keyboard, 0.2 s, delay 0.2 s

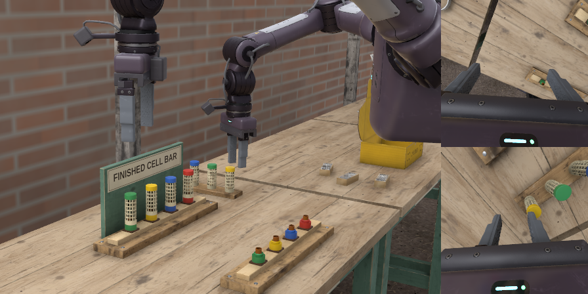R 53 443 1671, 0 100 0, -48 0 88, 42. L -129 226 1060, 0 100 0, 13 0 99, 110. Base. Camera 549, 1 24 97, 100 -2 0

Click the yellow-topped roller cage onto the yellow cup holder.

R> a4 w8 e3
